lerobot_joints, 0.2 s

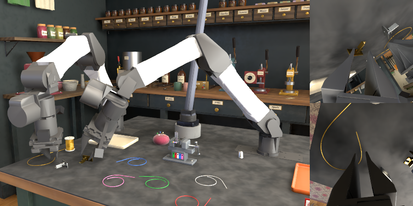R joints 10 40 75 71 92 -29, 432 -261 879, -10 -6 -99, -63 78 1, 17. L joints 49 44 73 35 62 -98, 399 -158 887, -8 -62 -78, 46 -72 52, 25. Camera 975 381 1179, -87 -47 -18, -47 88 0
{"right_j1.pos": 10.4, "right_j2.pos": 40.1, "right_j3.pos": 75.2, "right_j4.pos": 70.8, "right_j5.pos": 92.5, "right_j6.pos": -28.5, "right_grip.pos": 23, "left_j1.pos": 49.3, "left_j2.pos": 43.6, "left_j3.pos": 72.9, "left_j4.pos": 35.5, "left_j5.pos": 62.0, "left_j6.pos": -97.5, "left_grip.pos": 34}

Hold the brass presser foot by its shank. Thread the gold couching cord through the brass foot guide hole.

{"right_j1.pos": 10.3, "right_j2.pos": 40.4, "right_j3.pos": 76.0, "right_j4.pos": 69.6, "right_j5.pos": 92.5, "right_j6.pos": -28.1, "right_grip.pos": 23, "left_j1.pos": 49.2, "left_j2.pos": 43.3, "left_j3.pos": 75.5, "left_j4.pos": 30.8, "left_j5.pos": 61.3, "left_j6.pos": -95.6, "left_grip.pos": 34}
